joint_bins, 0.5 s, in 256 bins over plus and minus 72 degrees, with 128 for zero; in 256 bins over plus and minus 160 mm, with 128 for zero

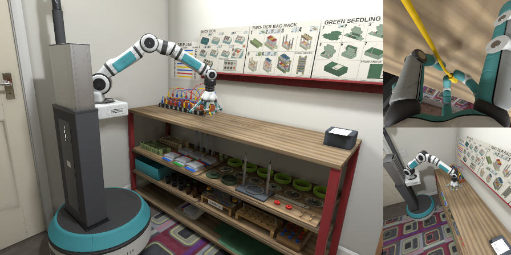R joints 35 45 75 3 60 78, 600 -352 837, 3 3 -100, -41 -91 -4, 24, tips 0 -18 132, 113 -37 129, 12 17 134, -13 17 134, -113 -37 129. Torso joints 563. Base. Camera -622 -1312 1173, 71 65 -27, 68 -74 2

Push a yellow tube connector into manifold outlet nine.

128 127 128 128 129 128 12 128 128 128 128 128 128 127 126 126 130 127 127 128 128 128 128 128 128 128
